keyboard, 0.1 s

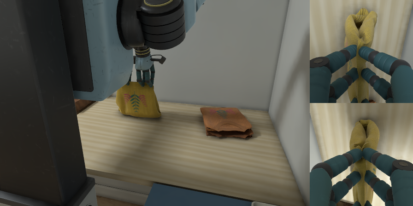R -38 285 932, 9 96 27, -29 28 -91, 0, tips 18 -6 131, 19 9 132, -19 8 133, -19 -8 131. L -141 286 965, 9 96 27, 28 -29 92, 0, tips 17 4 130, 19 -10 133, -19 -9 132, -19 7 131. Base. Camera 465, -1 38 93, 100 2 0

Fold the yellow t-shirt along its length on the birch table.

R> a3 f7 s9 L> a2 f7 s9
